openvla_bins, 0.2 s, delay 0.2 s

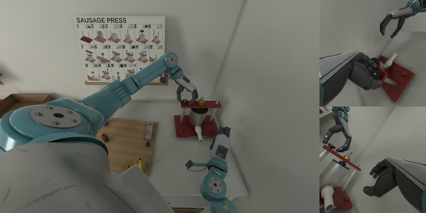R 253 128 557, 34 -12 93, 37 -90 -25, 40, tips 15 19 124, 21 74 125, 4 74 125. L 134 -30 671, 0 74 67, -96 -18 20, 39, tips 15 -20 124, 24 -74 126, 6 -74 125. Base. Head 47 42. Camera 627, 0 -74 -67

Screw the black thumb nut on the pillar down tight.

128 128 128 128 128 128 107 128 128 128 128 128 128 128 128 128 128 128 128 128 79 83 102 128 128 128 128 128 128 128 128 128 128 128 128 128 128
